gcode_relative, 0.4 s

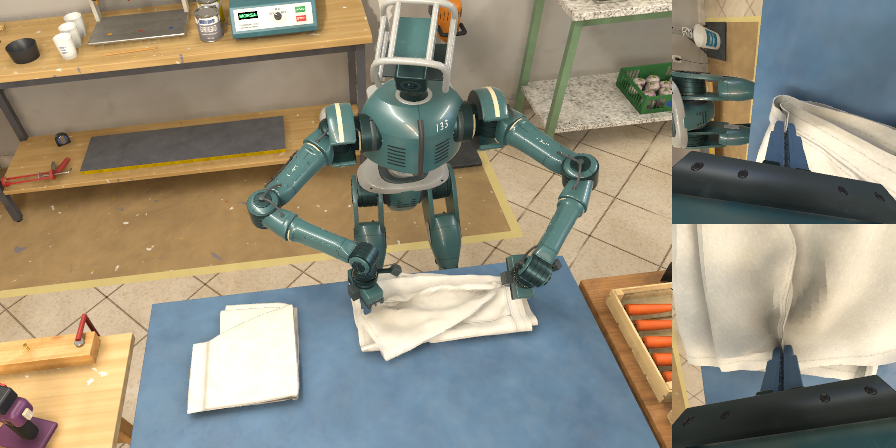R 455 -201 17, 1 0 -100, 93 38 1, 2. L 439 195 42, -53 -1 -85, 85 -3 -53, 3. Base. Camera 1363 -295 1289, -70 2 -72, 10 99 -6

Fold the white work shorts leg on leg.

T1 G91 G1 X1.3 Y-0.2 Z12.9 A0.1 B-0.2 C-0.4 S0.7
T2 G91 G1 X3.0 Y0.6 Z8.8 A0.2 B-1.8 C0.0 S4.4
